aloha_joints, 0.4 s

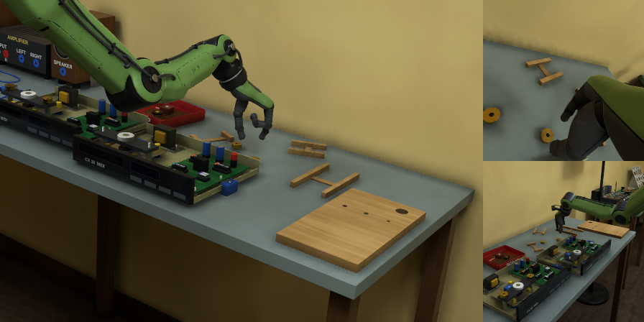R joints 29 32 67 -74 50, 575 -502 63, -1 0 -100, 50 -87 -1, 19, tips 15 23 125, 15 71 125, 6 44 75, -10 40 66. Torso joints 749. Base. Camera -1126 -934 682, 90 24 -37, 29 -95 8
[0.506, 0.551, 1.167, -1.299, 0.866, 0.20, 0.015, 0.023, 0.125, 0.015, 0.071, 0.125, 0.006, 0.044, 0.075, -0.010, 0.040, 0.066, 0.749, 0.000, 0.000, 0.000]

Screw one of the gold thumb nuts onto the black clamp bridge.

[0.492, 0.547, 1.143, -1.248, 0.859, 0.20, 0.015, 0.023, 0.125, 0.015, 0.071, 0.126, 0.006, 0.043, 0.075, -0.010, 0.040, 0.067, 0.749, 0.000, 0.000, -0.001]
